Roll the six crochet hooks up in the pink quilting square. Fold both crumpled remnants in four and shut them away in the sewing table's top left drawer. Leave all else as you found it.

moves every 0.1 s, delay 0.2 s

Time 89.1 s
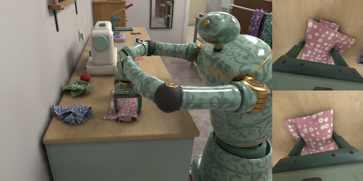C527 R485638501500600499600501506094e515593568 L487638464500600500400500494094e523584402

hold
R501500500501500499496 L501500500500500499496
hold
R501501500500500499496 L500500500500500500496
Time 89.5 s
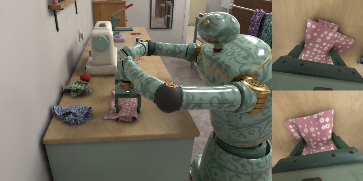C527 R485638501499600500600501506082e515593568 L487638464499600500400499494082e523584401

hold
R501501500500500500496 L501500500500500500496
hold
R501500500500500499496 L501500500500500499496
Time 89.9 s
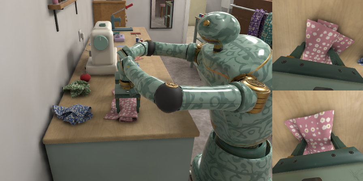C527 R485638501500600500600500506075e515593568 L487638464499600500400499494074e523584402

hold
R501501500500500499496 L500500500500500500496
hold
R501501500500500500496 L501500500500500500496
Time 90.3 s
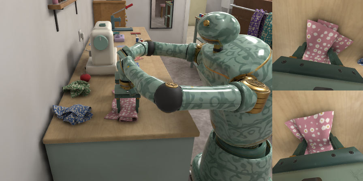C527 R485638501500600500600500506067e515593568 L487638464500600500400500494066e523584402

hold
R501501500500500499496 L501500500500500500496
hold
R501501500500500499496 L500500500500500499496
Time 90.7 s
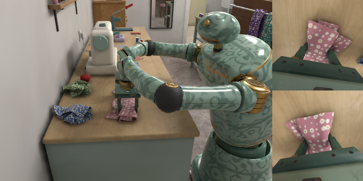C527 R485638501499600500600501506060e515593568 L487638464499600500400499494059e523584402

hold
R501501500500500500497 L501500500500500500497
hold
hold
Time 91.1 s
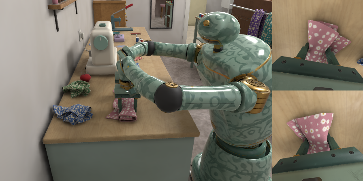C527 R485638501500600500600500506053e515593568 L487638464500600500400500494052e523584402

hold
hold
hold
hold
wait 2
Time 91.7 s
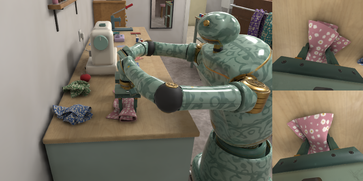C527 R485638501499600500600501506053e515593568 L487638464500600500400500494052e523584401

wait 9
R498501500500500499539 L497500500500500500540
R495501500 L494500500
R493501500 L492500500
R493501500 L493500500
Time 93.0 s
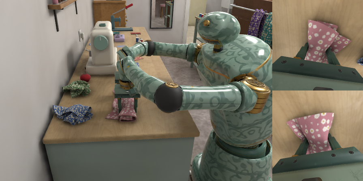C527 R485638501500600500600500506077e515593568 L486637464499600500400499494073e523584402

R493501500 L492500500
R493501500 L492500500
R492501500 L492500500
R493501500 L493500500
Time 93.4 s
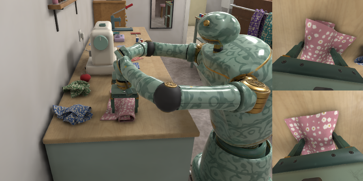C527 R482638501500600500600500506092e514593566 L483638464500600500400500494092e522585403

R496501500
hold
L500500500
R500501500
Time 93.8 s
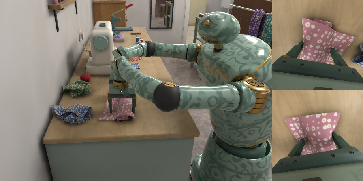C527 R479638501500600500600500506092e514593565 L480638464500600500400500495092e522585405

hold
hold
hold
hold
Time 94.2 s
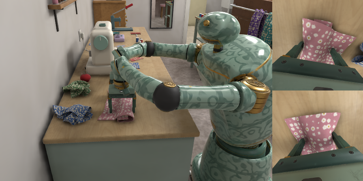C527 R479638501500600500600500506092e514593565 L480638464499600500400499494092e522585405

R500494500 L500493500
R500486500e499494498 L500486500
R501481500 L501481500
R503480500 L503480500
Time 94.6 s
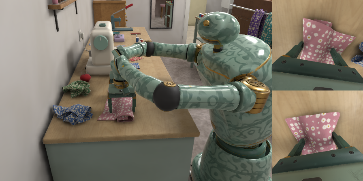C527 R479637501500600500600500506092e514593565 L480636464499600500400499494092e522585405

R506479500 L506479500
R508479500 L508480500
R506487500 L506487500
R503495500
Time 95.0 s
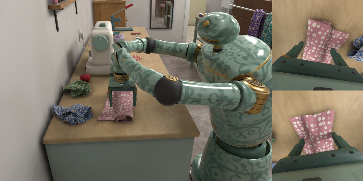C527 R480628501500600500600500505092e514588565 L482628464499600500400499495092e523580405

hold
hold
hold
hold
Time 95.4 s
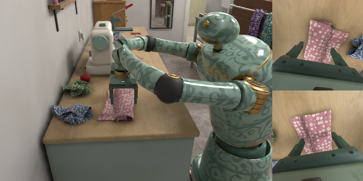C527 R481626501500600500600500506092e514585565 L482626464500600500400500494092e523577404

R488499500500500499496 L487499500500500499496
R476498500500500498500 L474498501500500498500
R470500500500500497496 L467499501500500498496
R471503500 L468500501500500498500
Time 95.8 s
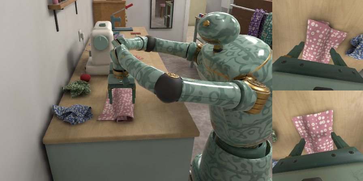C527 R478626501501600500600499505088e514585564 L479625464501600500400501494088e523578406

R477510500500500499496 L472506500500500498496
R483517501500500499500 L478514500
R490519500500500499496 L486519500500500499496
R495517500500500499500 L492519500
